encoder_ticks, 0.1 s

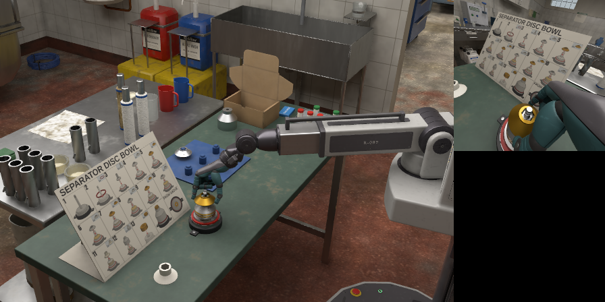R joints -24 87 106 10 -45 22, 682 345 104, -5 39 -92, 99 11 -1, 39, tips 15 5 122, 15 84 123, 7 34 79, -8 30 71, -17 31 64. Torso joints 678. Base. Camera 96 1568 1077, 33 -80 -51, -92 -39 1
1773,3033,106,2158,1537,2295,39,15,5,122,15,84,123,7,34,79,-8,30,71,-17,31,64,678,0,0,2048

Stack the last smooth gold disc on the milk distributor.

1774,3028,106,2159,1541,2293,24,15,12,122,16,79,124,7,34,80,-8,30,70,-17,31,64,678,0,0,2048
